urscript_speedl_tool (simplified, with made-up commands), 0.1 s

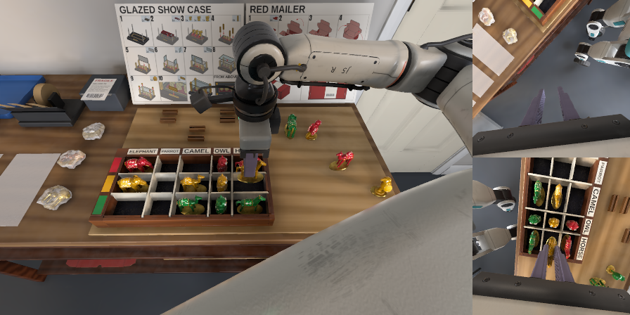R 29 407 283, 0 100 0, -1 0 100, 15. L -455 278 -2, 0 100 0, 80 0 -60, 32. Base. Head -25 53. Camera 519, 0 80 61, 100 0 0

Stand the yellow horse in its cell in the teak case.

right: speedl(in_tool([-0.008, -0.002, 0.018, 0.00, 0.00, 0.00]), a=5)
right: rq_move(255)
left: speedl(in_tool([0.000, 0.000, 0.000, 0.00, 0.00, 0.00]), a=5)
left: rq_move(190)
set_base([0.000, 0.000, 0.00])
set_head([0.00, 0.00])
